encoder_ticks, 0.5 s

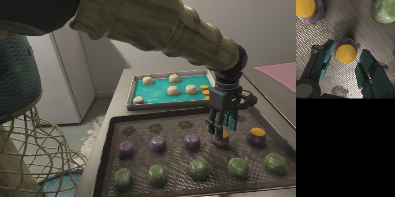R joints 111 56 44 92 102 62 -75, 759 -472 70, 0 0 -100, -97 -23 0, 51. Torso joints 690. Base. Camera 407 -894 496, 23 84 -49, 94 -32 -11
3307,2690,2551,3097,3207,2752,1195,51,690,0,0,2048

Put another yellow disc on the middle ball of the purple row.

3312,2610,2578,3082,3241,2770,1286,51,689,0,0,2048
